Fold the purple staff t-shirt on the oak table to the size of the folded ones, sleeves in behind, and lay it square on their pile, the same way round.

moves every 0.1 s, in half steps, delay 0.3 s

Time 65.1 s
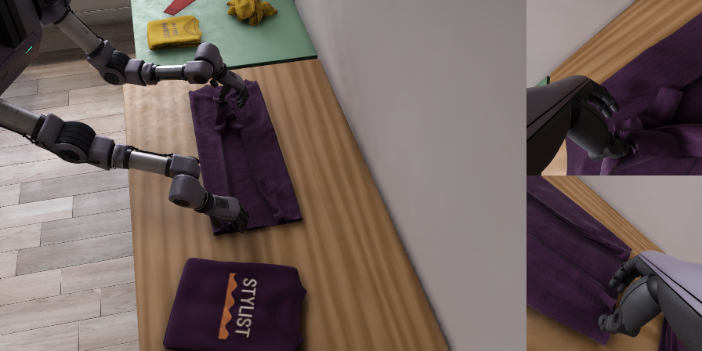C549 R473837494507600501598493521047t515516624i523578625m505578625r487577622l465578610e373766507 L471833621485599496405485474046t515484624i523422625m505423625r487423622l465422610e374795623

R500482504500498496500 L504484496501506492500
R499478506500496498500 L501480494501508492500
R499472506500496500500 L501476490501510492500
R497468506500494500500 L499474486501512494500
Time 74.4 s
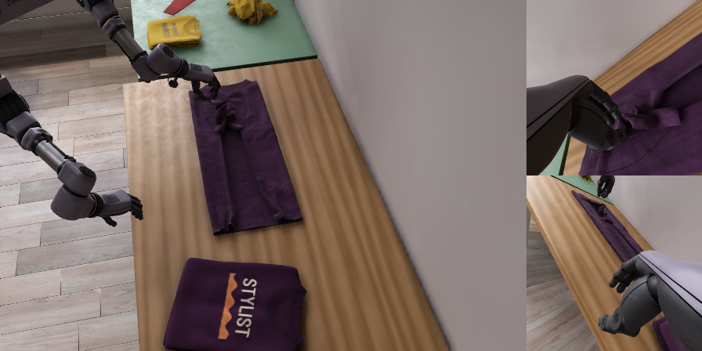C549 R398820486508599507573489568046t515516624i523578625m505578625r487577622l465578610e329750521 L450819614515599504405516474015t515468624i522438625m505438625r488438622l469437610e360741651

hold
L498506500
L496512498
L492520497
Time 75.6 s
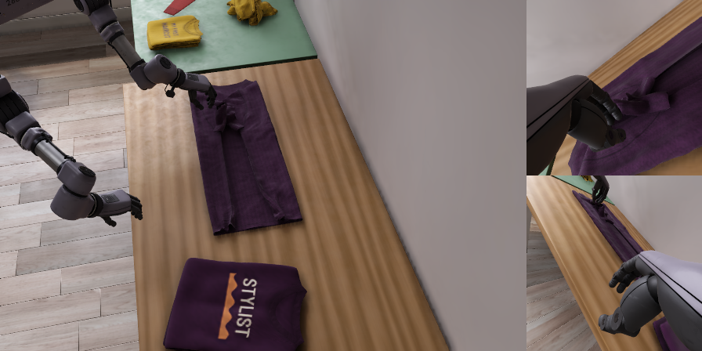C549 R397820486508599507573489568046t515516624i523578625m505578625r487577622l465578610e329750521 L447830614515599504405516474015t515468624i522438625m505438625r488438622l469437610e361743646

L504528502
L504522502
L502514500
L502508500
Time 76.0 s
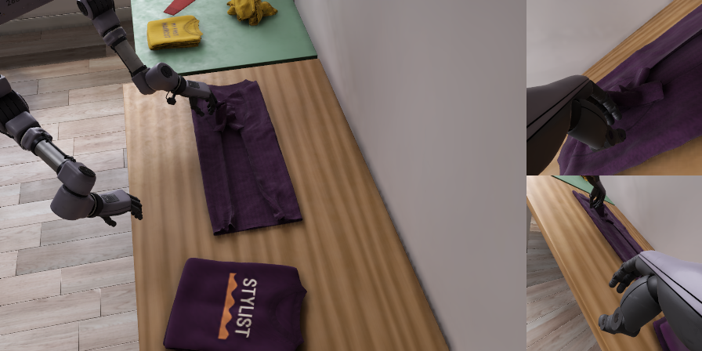C549 R398820486508599507573489568046t515516624i523578625m505578625r487577622l465578610e329750521 L447838614515599504405516474015t515468624i522438625m505438625r488438622l469437610e364745644

hold
hold
hold
hold
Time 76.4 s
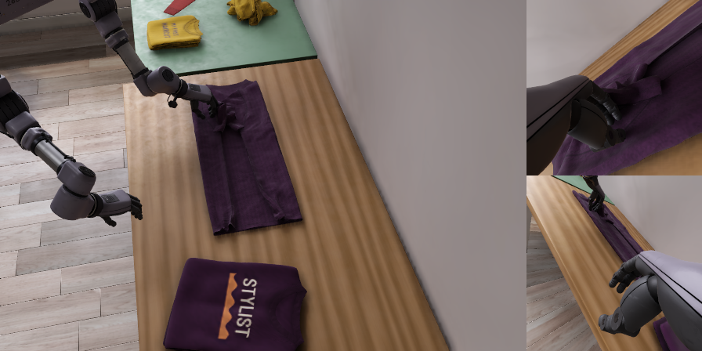C549 R398820486508599507573489568046t515516624i523578625m505578625r487577622l465578610e329750521 L448839614515599504405516474015t515468624i522438625m505438625r488438622l469437610e366746643

Lt499500500
hold
L500502500
hold
L500502500t500501500
hold
L500502500
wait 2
L502502502t500502500i500499500m500499500l500499500
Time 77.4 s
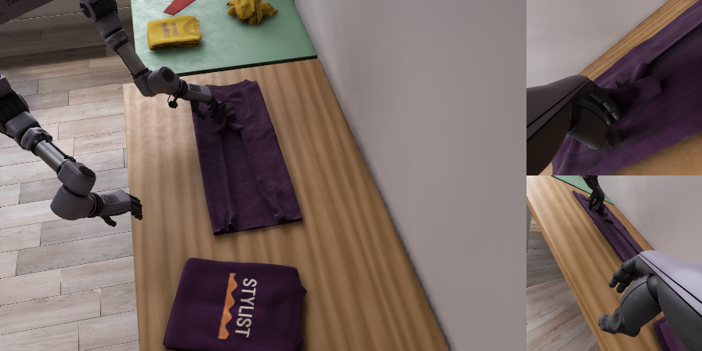C549 R398820486508599507573489568046t515516624i523578625m505578625r487577622l465578610e329750521 L448840614515599504405516474015t515468624i522438625m505438625r488438622l469437610e366746643

L504500502t500506500i500496500m500496500r500496500l499496500
L506500503t500510500i501492500m500492500r499493500l498493500
L506500503t500514500i501490500m500490500r499491500l498492500
L506500501t500517500i501489500m500489500r499490500l498490500
L506500501t500520499i501489500m500489500r499489500l498489500
L504502502t500522499i501489500m500489500r499489500l498489500
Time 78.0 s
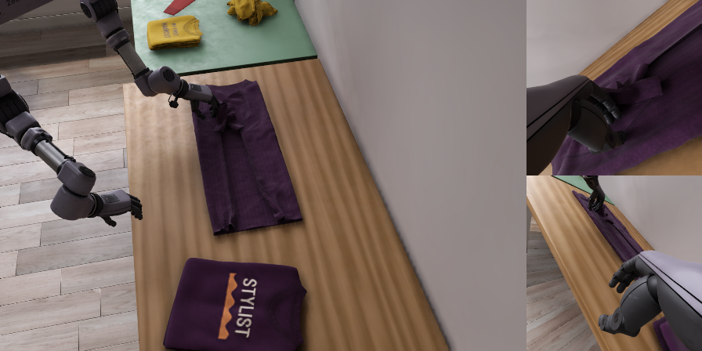C549 R398820486508599507573489568046t515516624i523578625m505578625r487577622l465578610e329750521 L449840614515599504405516474029t515475624i522431625m505431625r487431622l467431610e366746644

L504502502t500523498i501489500m500489500r499488500l498489500
L504502502t500523498i501489500m500489500r499488500l498490499
L504502502t501522497i501489500m500489500r499488500l498491498
L502502502t501522497i501487500m500486500r499489500l498491497
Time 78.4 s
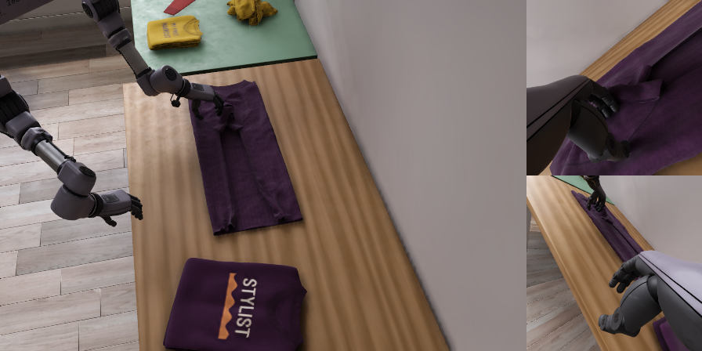C549 R398820486508599507573489568046t515516624i523578625m505578625r487577622l465578610e329750521 L450839614515599504405516474057t515491623i524419625m505419625r486419622l465418610e367746644

L502502502t501518496i501491500m500484499r499489500l498491496
L504502502t500514495i501490499m500488499r499491500l498492496
L506500501t500510495i501493499m500493500r499492500
L506500501t499504498i501494499r499494499l499494497
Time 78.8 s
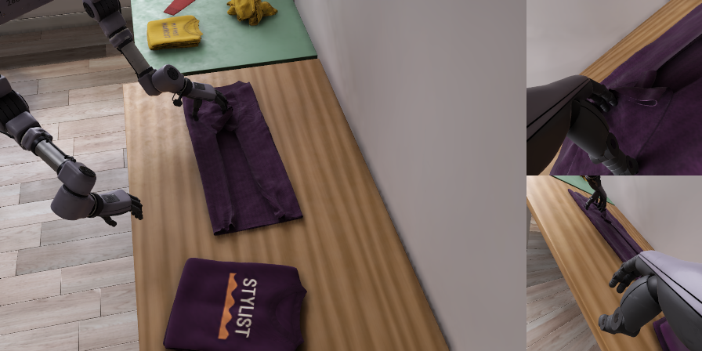C549 R398820486508599507573489568046t515516624i523578625m505578625r487577622l465578610e329750521 L452839615515599504405515474096t516515622i525404626m505403626r485404622l462406607e368746644

L506500501t499498501
L506498501t499492504
L506498501t499490505
L506498501t500489504
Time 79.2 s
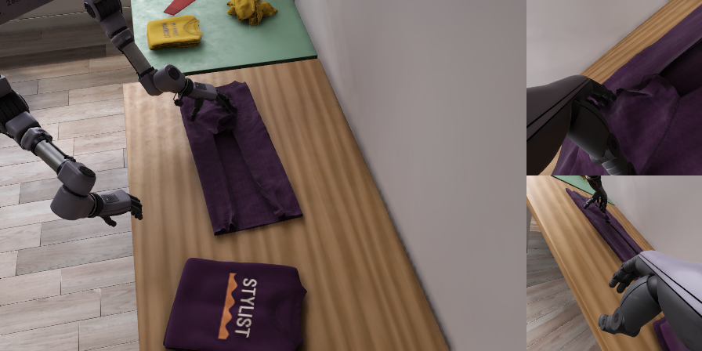C549 R398820486508599507573489568046t515516624i523578625m505578625r487577622l465578610e329750521 L453839615515599504405516474096t516526617i526394624m505394625r484394622l461400604e369747644

L506500501t500491503
L508500501t500492503
L508500501t500493502
L506498501
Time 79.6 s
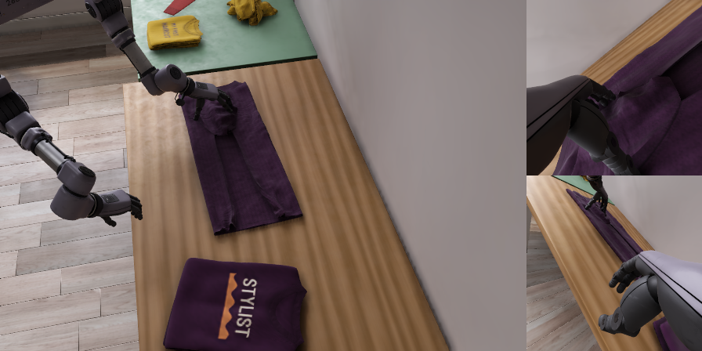C549 R397820486508599507573489568046t515516624i523578625m505578625r487577622l465578610e329750521 L454839615515599504405516474096t515516621i526394624m505394625r484393621l460398603e370747644

L506500501
L506500503t500497501
L508498503
L506500501
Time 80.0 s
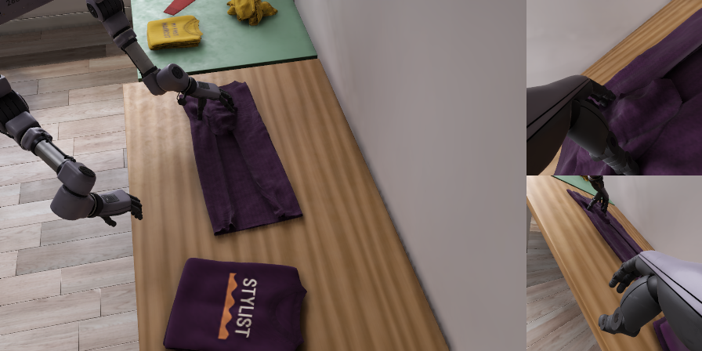C549 R397820486508599507573489568046t515516624i523578625m505578625r487577622l465578610e329750521 L456839616515599504405515474096t515510623i526394624m505394625r484393621l460398603e371747645

L506500501
L506498501
L508498501t500499500
L506500501
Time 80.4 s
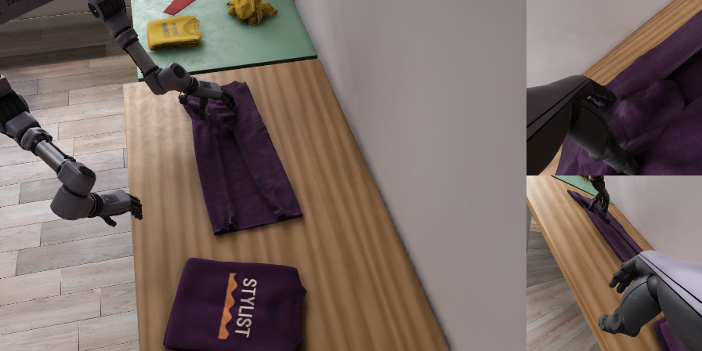C549 R397820486508599507573489568046t515516624i523578625m505578625r487577622l465578610e329750521 L457838616515599504405516474096t515509624i526394624m505394625r484393621l460398603e372747645

L506500501
Lt501500500
Lt501500500
hold
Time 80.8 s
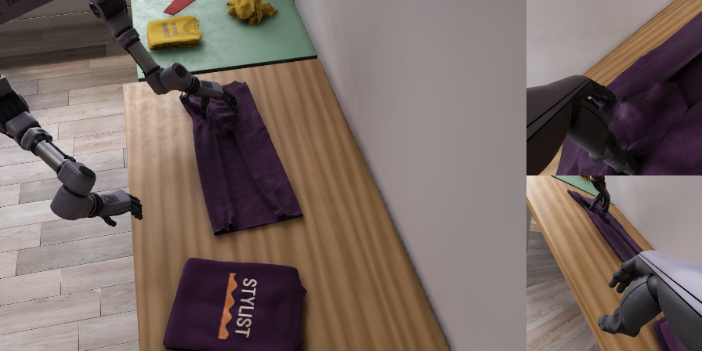C549 R398820486508599507573489568046t515516624i523578625m505578625r487577622l465578610e329750521 L458838616515599504405516474096t515509624i526394624m505394625r484393621l460398603e373747645

hold
Lt500501500
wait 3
L500498498502502498500
L498498498503502494500t500500499
L496496500505500489500
L496496500505500487500
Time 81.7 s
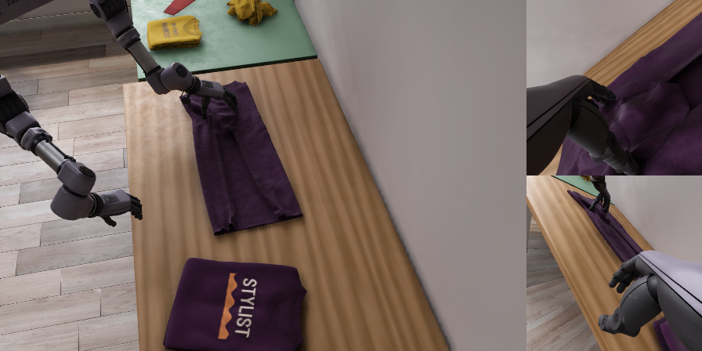C549 R398820486508599507573489568046t515516624i523578625m505578625r487577622l465578610e329750521 L459838616516599504405516475096t516511623i526394624m505394625r484393621l460398603e373747645

L496494498504500483500t500501500
L496494498502500484500t500499500
L494494499502500484500
L496494498505500485500t500498501
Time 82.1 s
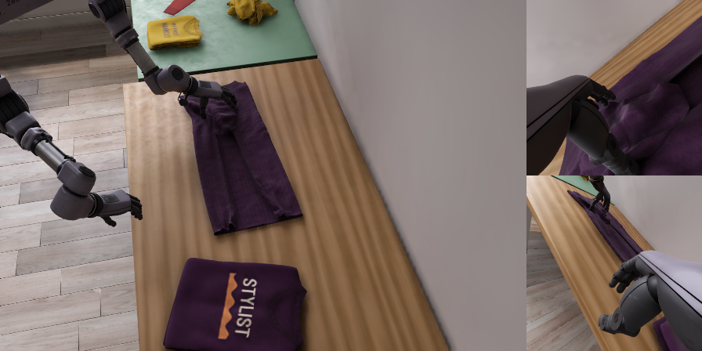C549 R397820486508599507573489568046t515516624i523578625m505578625r487577622l465578610e329750521 L458837616523597507406525476096t516511622i526394624m505394625r484393621l460398603e372747644

L496496498503500488500t500497501
L498498498501500492500t500496501
L498500500502500496500t500497500
Lt500499500
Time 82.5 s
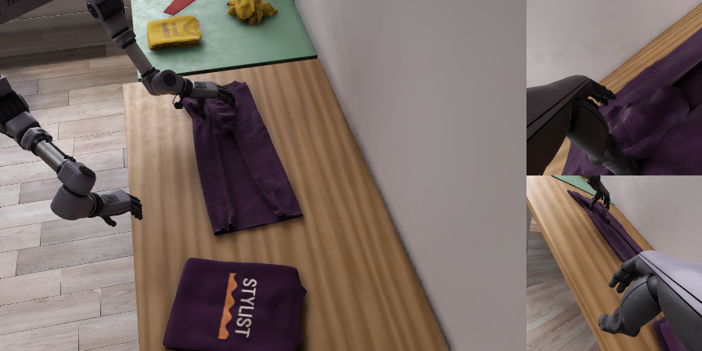C549 R397820486508599507573489568046t515516624i523578625m505578625r487577622l465578610e329750521 L457836616535593510410536477096t515510623i526394624m505394625r484393621l460398603e371747644

hold
hold
hold
hold
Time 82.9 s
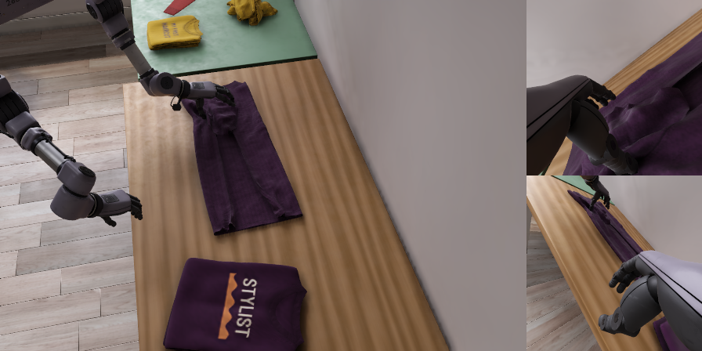C549 R398820486508599507573489568046t515516624i523578625m505578625r487577622l465578610e329750521 L457835616537592510411539477096t515508623i526394624m505394625r484393621l460398603e371747644

L498502500
L496502498
L494502499
L492502499
L490502497
L490502497
L490502497
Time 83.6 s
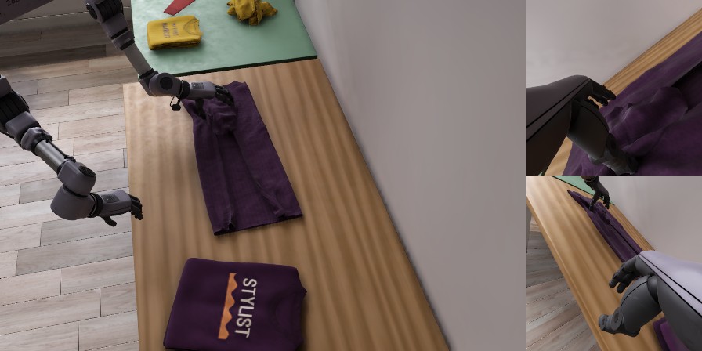C549 R398820486508599507573489568046t515516624i523578625m505578625r487577622l465578610e329750521 L456835616537592511411539477096t515507624i526394624m505394625r484393621l460398603e370747643

L488502499
L488502499
L490502497
L490502497
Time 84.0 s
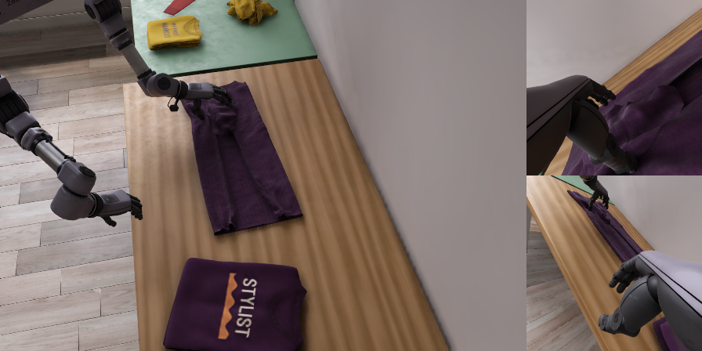C549 R398820486508599507573489568046t515516624i523578625m505578625r487577622l465578610e329750521 L454836615537592510411539477096t515506624i526394624m505394625r484393621l460398603e368747643

L490502497t501502499
L492502499
L494502499t501502500
L496500498
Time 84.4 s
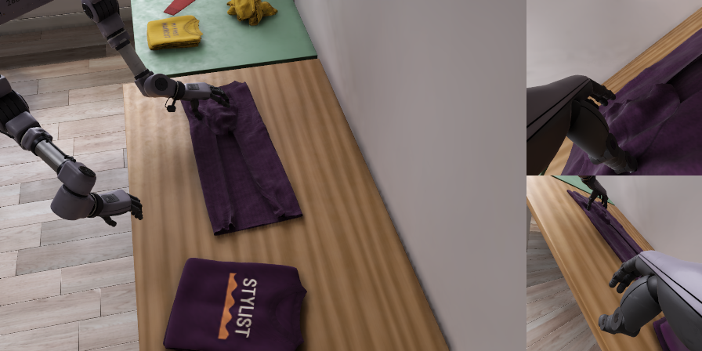C549 R398820486508599507573489568046t515516624i523578625m505578625r487577622l465578610e329750521 L452836615537592511411539477096t516505624i526394624m505394625r484393621l460398603e367747643

L496500498
hold
hold
Lt500503499
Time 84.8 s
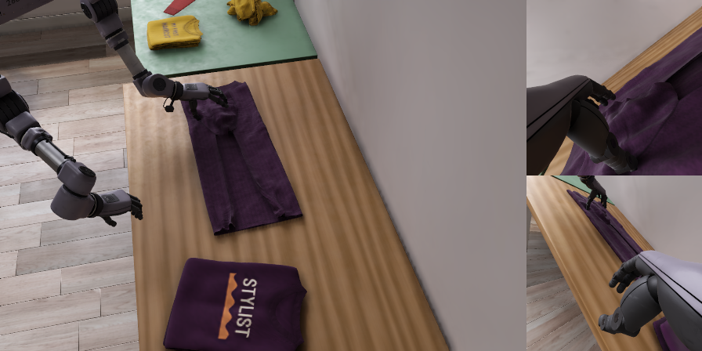C549 R398820486508599507573489568046t515516624i523578625m505578625r487577622l465578610e329750521 L451835615537592511411539477096t516506624i526394624m505394625r484393621l460398603e366746643

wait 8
Lt499501500
hold
hold
hold
Lt500502499
hold
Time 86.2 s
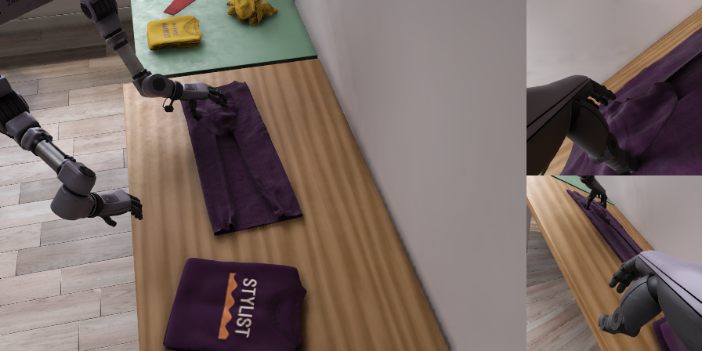C549 R398820486508599507573489568046t515516624i523578625m505578625r487577622l465578610e329750521 L451835615537592510411539477096t516506624i526394624m505394625r484393621l460398603e366746643

L500498500500502500500t499493502i500503501m500503500r500504500l500502501
L500488500498506502500t499491501i499506501m500506500r501507500l501504502
L500478500498510504500t499488501i499509501m500509500r501510500l501507503
L500472500498510504500t500490500i499510500m500510500r501510500l501506503
L502470498498510504500t500491500i499510500m500511500r501511500l501505502
R502500500 L502472496498510504500t500491500i499510500m500511500r501511500l501505502
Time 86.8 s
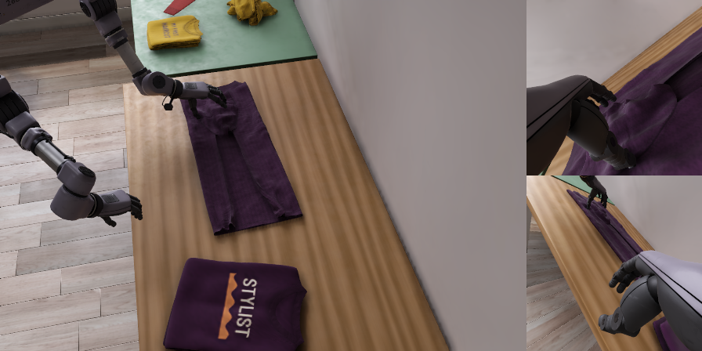C549 R398820486508599507573489568046t515516624i523578625m505578625r487577622l465578610e329750521 L451832614535593508409536481079t515496625i525402626m505401625r485402621l462404606e365745646

R502500502500498500500 L499472494498512504500t500492500i499510500m500511500r501511500l502507502
L499472490499514506500t500499500i499511500m500511500r501511500l502509502
R500500502 L499474488501518506500t500499500i500504500m500505500r500505500l502509501
L499474486500524504500t500499500i500505500m500505500r500505500l501506500
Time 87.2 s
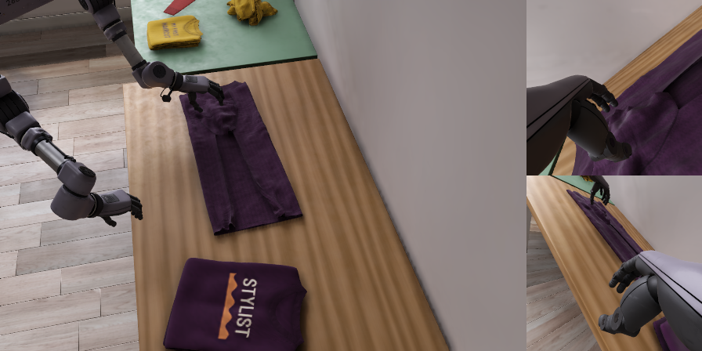C549 R398820486508599507572489569046t515516624i523578625m505578625r487577622l465578610e329750521 L451826613532595504406533488056t515486625i524415626m505415625r486416621l463411609e363742651

R502500502 L496476482500528502500i500503500m500504500l501505500
R502500502500498500500 L496478478502530504500t500501500i500501500m500501500l501504500
L495480474502532504500t500494499i500504500m500502500
R502500502 L497482470500532504500t500498500i500501500m500501500
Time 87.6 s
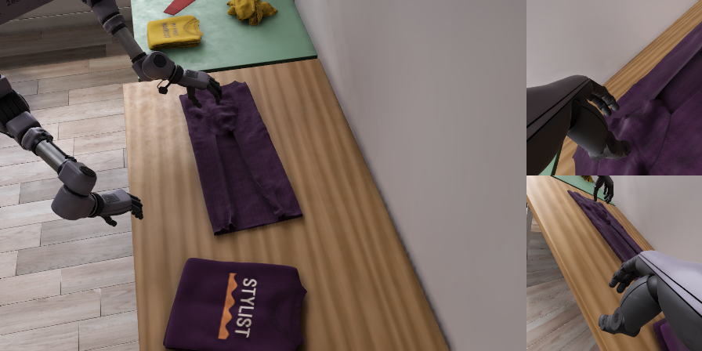C549 R398820487507599508572489569046t515516624i523578625m505578625r487577622l465578610e329750521 L450821610530595500405530503049t515485625i523421626m505421625r486422621l465419609e362739656

L495484466500534504500t500495499i500503499m500503499
R500500502500498500500 L494486462502534504500t500501500i500499500m500501500
R500500500 L494488460502534504500i500499500
R502500500 L494490460500532504500m500499500
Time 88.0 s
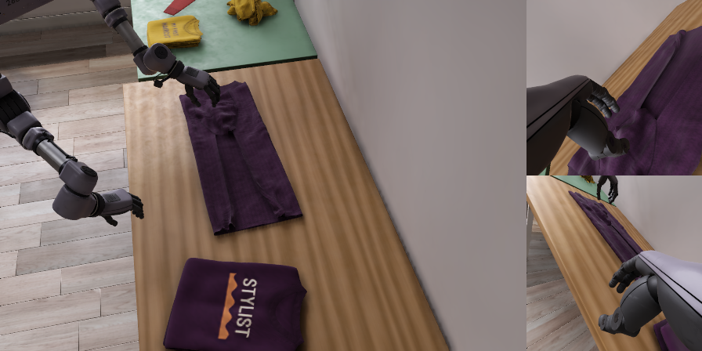C549 R398820487507599508571489569046t515516624i523578625m505578625r487577622l465578610e330750521 L449817603526596494408527527044t515482624i523423625m505423625r486423621l465422609e362737660

R502500502 L494492464502528504500
R500500502500498500500 L496494462502528504500t500501500
R500500500 L496496462502528502500
L494496460502530502500
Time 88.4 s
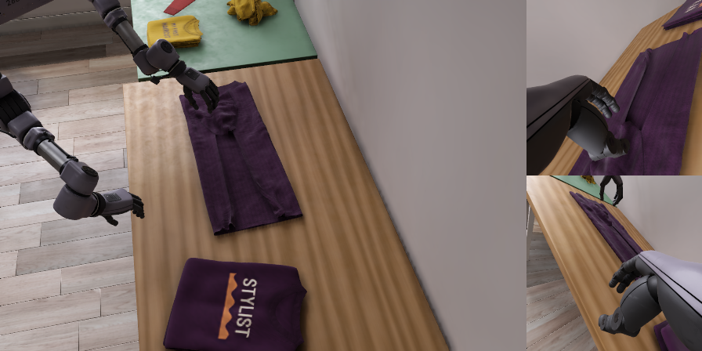C549 R399820487507599508571489570046t515516624i523578625m505578625r487577622l465578610e330750521 L447815595521597490416524548045t515483624i523423625m505423625r486423621l465422609e360738656

R502500502 L491498455502532504500
R502500502500498500500 L491498449503536506500
R502500502 L491498447505538506500
R502500502 L493498448502538504500
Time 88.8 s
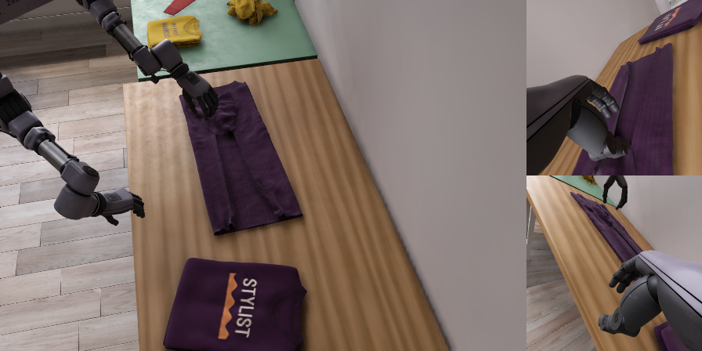C549 R399820487507599508570489571046t515516624i523578625m505578625r487577622l465578610e331750521 L446815586517598487428522566046t515484624i523423625m505423625r486423621l465422609e360741651

R502500502500498500500 L491502453502536504500
R502500502 L491502455502536504500
L493502454502532502500
R500500502500498500500 L494504456502532500500
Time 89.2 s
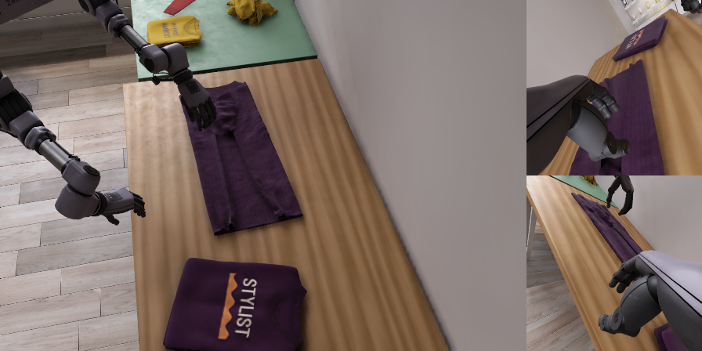C549 R399820488507599508569489572046t515516624i523578625m505578625r487577622l465578610e331750521 L444814574510598485448518584046t515484624i523423625m505423625r486423621l465422609e365745647

L492504459502532500500
R502500502 L494502460502532502500
R502500502 L496504462502530502500
R502500502500498500500 L496504462502530500500
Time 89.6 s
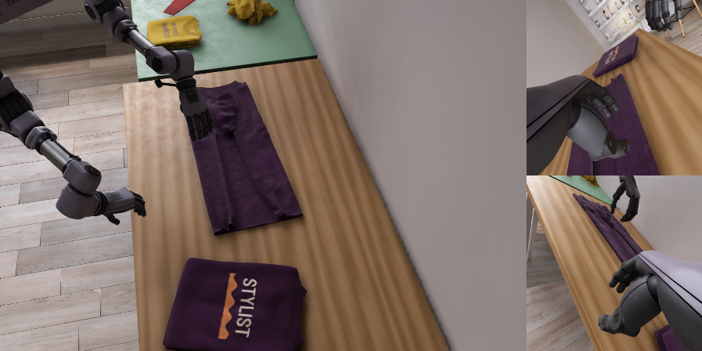C549 R400820488507599508568489572046t515516624i523578625m505578625r487577622l465578610e332750521 L442815565507599484470517594046t515484624i523423625m505423625r486423621l465422609e371748641

R502500502 L494504464502530500500
L495506466502528502500
R502500502500498500500 L495506466502528502500
L495504468502528500500
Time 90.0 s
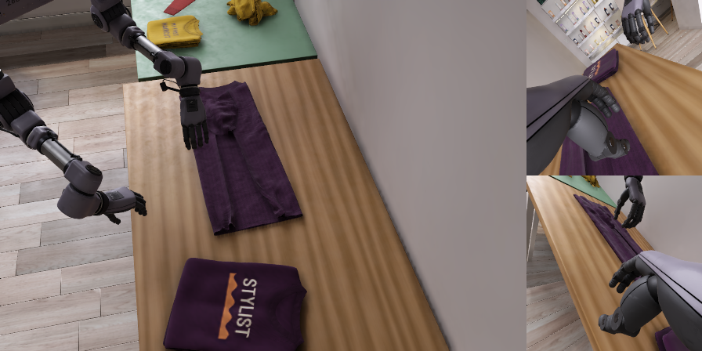C549 R400820489507599508567489573046t515516624i523578625m505578625r487577622l465578610e332749521 L440816555502599485496515599046t515484624i523423625m505423625r486423621l465422609e377751633

L497504470502526500500
R500500502 L497504470502526500500
L495506472502526500500
R502500502500498500500 L495506472502524502500
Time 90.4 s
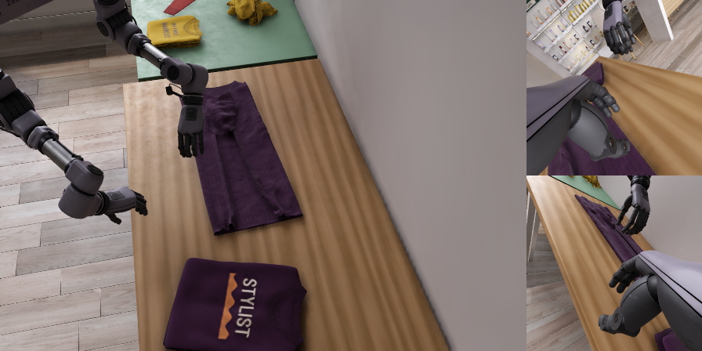C549 R400820489507599508567490574046t515516624i523578625m505578625r487577622l465578610e333749521 L439817549500599486514513598046t515484624i523423625m505423625r486423621l465422609e382753625

L495506474502524502500
L497504474502524500500
R500500502 L496504476502524500500
L498504476502522500500
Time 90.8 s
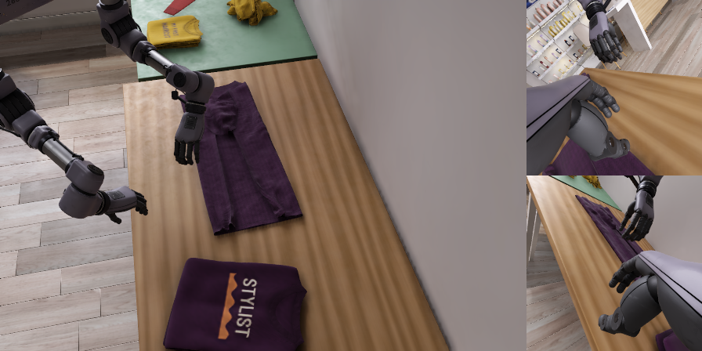C549 R401820489507599508566490574046t515516624i523578625m505578625r487577622l465578610e333749521 L438818543497599488532512594046t515484624i523423625m505423625r486423621l465422609e387753616

L498504478502522500500
L498504478500520500500
R502500500500498500500 L496506480500520500500
L496504484502516500500
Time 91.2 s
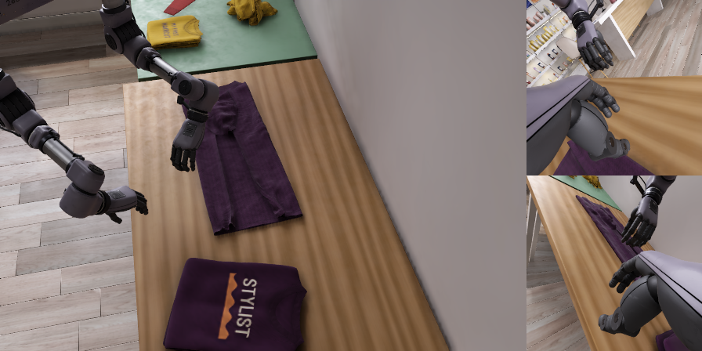C549 R401820489507599508566490574046t515516624i523578625m505578625r487577622l465578610e333749521 L437819538496599490548511587046t515484624i523423625m505423625r486423621l465422609e391753608

L499502490
hold
R498500502
L500498500500502500500
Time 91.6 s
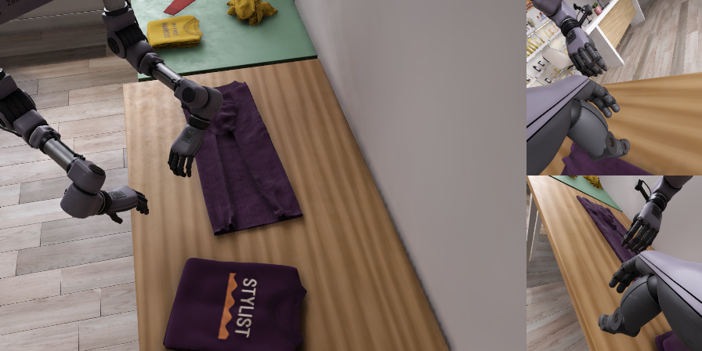C549 R401820489507599508565490575046t515516624i523578625m505578625r487577622l465578610e334749521 L437820535495599491558510581046t515484624i523423625m505423625r486423621l465422609e394752602

hold
hold
hold
B502505496
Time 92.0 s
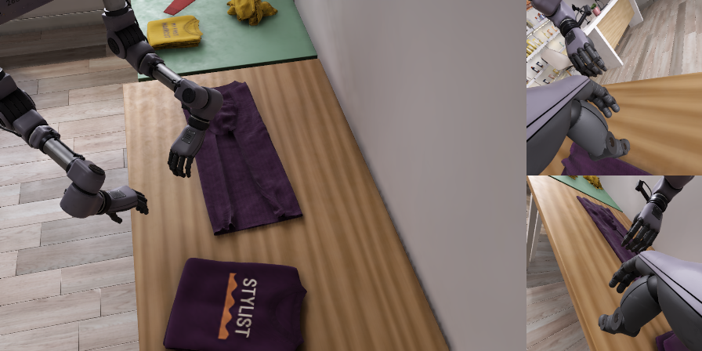C549 R401820489507599508566490575046t515516624i523578625m505578625r487577622l465578610e334749521 L436820535494599491558510581046t515484624i523423625m505423625r486423621l465422609e394752602

B505513491
L504500502 B508521485
B510528480
B512535476
B515541471
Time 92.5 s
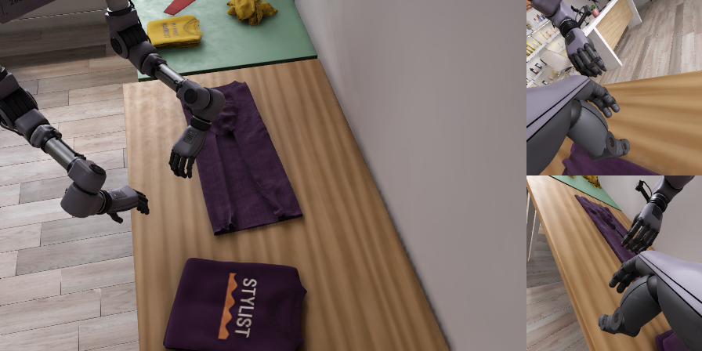C549 R403820490507599508567489573046t515516624i523578625m505578625r487577622l465578610e337749524 L440820535494599491560510579046t515484624i523423625m505423625r486423621l465422609e399752603

B518546467
B520551463
B522557459
B523559458
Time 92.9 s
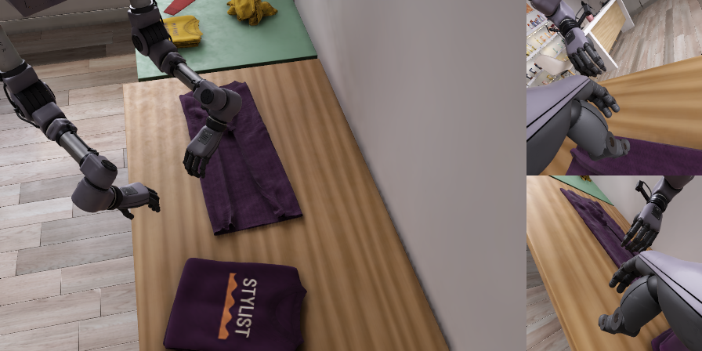C549 R412820493508599507573489567046t515516624i523578625m505578625r487577622l465578610e348749532 L452820535494599492567510574046t515484624i523423625m505423625r486423621l465422609e418752606

B525562455
B526563454
B527565452
B527566452
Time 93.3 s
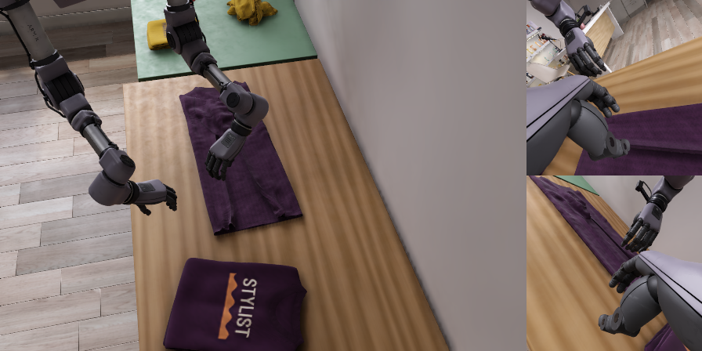C549 R425820496509599506581489557046t515516624i523578625m505578625r487577622l465578610e367749543 L471820532493599493576510564046t515484624i523423625m505423625r486423621l465422609e446752607

B526566453
B525565453
B525562455
B523558458
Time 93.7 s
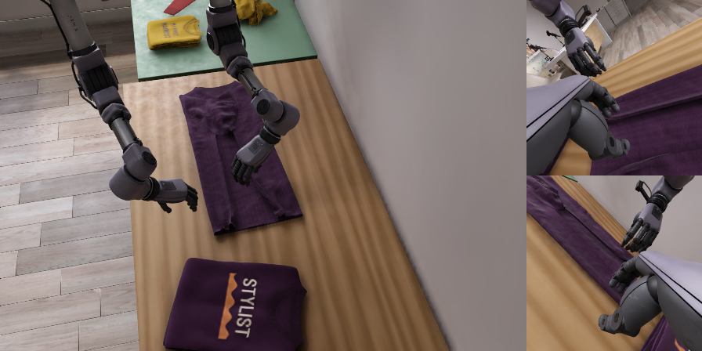C549 R442820497510599504590489543046t515516624i523578625m505578625r487577622l465578610e390749551 L493820525492599494585510551046t515484624i523423625m505423625r486423621l465422609e476752603

B522555460
B519550464
B517545468
B515539472
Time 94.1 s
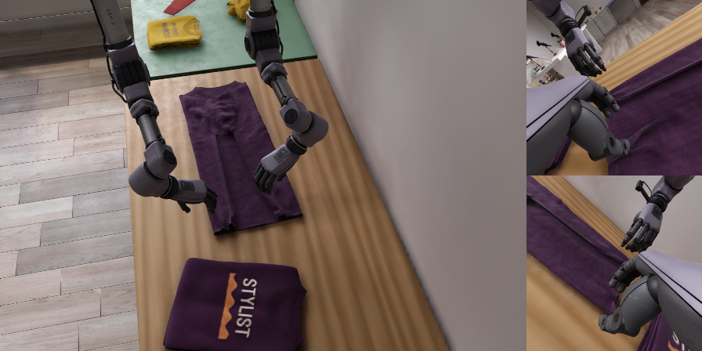C549 R454820496510599503594489533046t515516624i523578625m505578625r487577622l465578610e411749556 L508820518491599495590510541046t515484624i523423625m505423625r486423621l465422609e504752597

B513532476
B510525482
B507519486
B504512492
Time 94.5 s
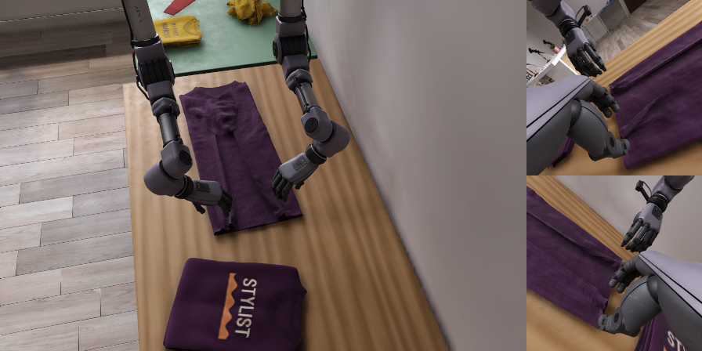C549 R464820494510599502596489524046t515516624i523578625m505578625r487577622l465578610e426749558 L519820511491599496594510533046t515484624i523423625m505423625r486423621l465422609e522752590

hold
hold
Rl500501500 B500500500
R500506500t500504500i500497500m500496500r500496500l500498500 L500506500t500496500i500504500m500503500r500503500l501504500
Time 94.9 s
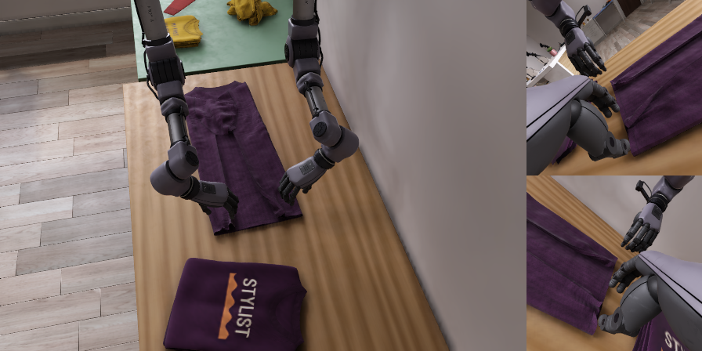C549 R466820493510599502597490522046t515516624i523578625m505578625r487577622l465578610e431749558 L522820509490599496595510531046t515484624i523423625m505423625r486423621l465422609e527752588

R500512500i500496500m500495500l501497500 L500510500t500497500i500501500m500501500r500504500
R498516500i500496500 L496516500t501490499i500505500m500502500
R498522502t500506500m500499500l501497500 L496522500t500498500i500502500m500502500
R498528502t499500500i500500501l500501500 L498528498t500496500i500503500m500501500
